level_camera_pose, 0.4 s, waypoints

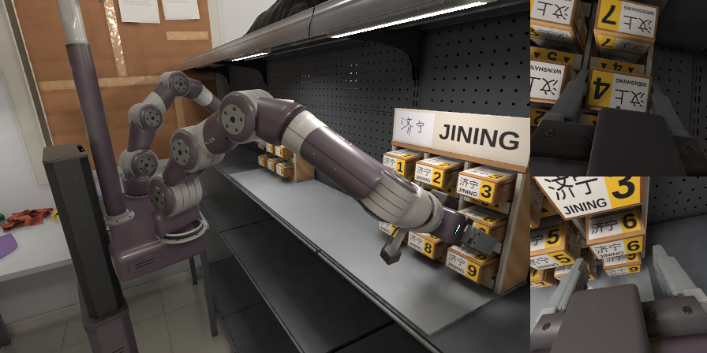R 342 293 496, 77 52 36, 42 1 -91, 85. L -21 295 1384, 67 67 32, -42 -1 91, 73. Base. Camera 423, -2 31 95, 100 6 0
R586573374577552536542501409085 L495574596567567532458499591073 B500500500

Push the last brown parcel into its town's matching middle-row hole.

R586573374577553536541502409085 L495573596567567532458500591069
